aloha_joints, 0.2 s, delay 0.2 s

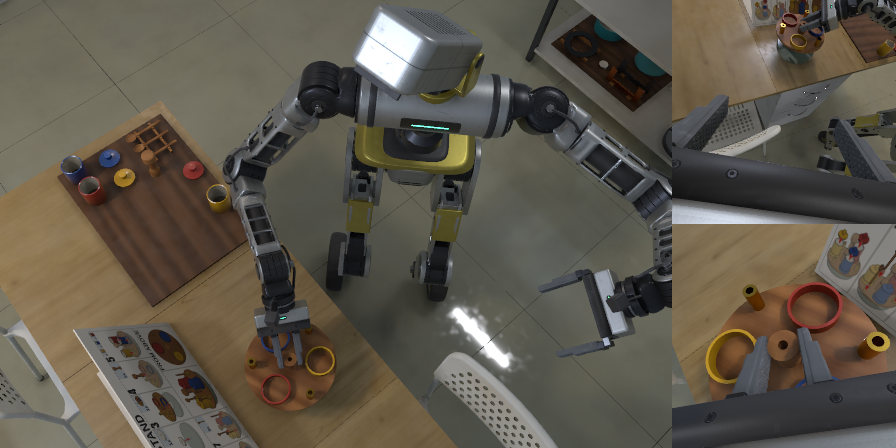R joints 12 37 -17 108 -147 56 9, 530 -237 128, 73 23 -64, 30 -95 -1, 29. L joints 59 60 -31 93 -66 89 -42, 467 248 380, 16 -75 -65, -97 -24 4, 110. Torso joints 429. Base. Camera 864 -127 1511, -43 -3 -90, -10 99 2
[1.037, 1.045, -0.537, 1.627, -1.149, 1.554, -0.741, 1.00, 0.207, 0.638, -0.300, 1.892, -2.567, 0.981, 0.165, 0.27, 0.429, 0.000, 0.000, 0.000]

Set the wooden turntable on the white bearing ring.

[1.040, 1.041, -0.539, 1.622, -1.152, 1.555, -0.741, 1.00, 0.189, 0.624, -0.311, 1.850, -2.579, 0.929, 0.147, 0.00, 0.429, 0.000, 0.000, 0.000]
